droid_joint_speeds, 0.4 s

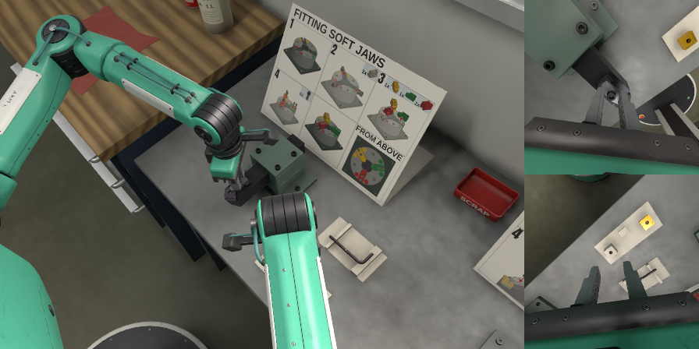R joints 105 29 -98 99 -77 88 -96, 575 -92 164, -1 0 -100, 28 96 0, 34. L joints 104 39 -102 103 100 -85 -156, 574 167 122, -1 0 -100, -62 -78 1, 21. Torso joints 552. Base. Camera 485 -362 944, 14 52 -84, 88 -46 -13

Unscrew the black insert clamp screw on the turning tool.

[0.00, 0.00, 0.00, 0.00, 0.00, 0.00, 0.00, 0.69, 0.00, 0.00, 0.00, 0.00, 0.00, 0.00, 0.03, 1.00, 0.000, 0.000, 0.000, 0.000]
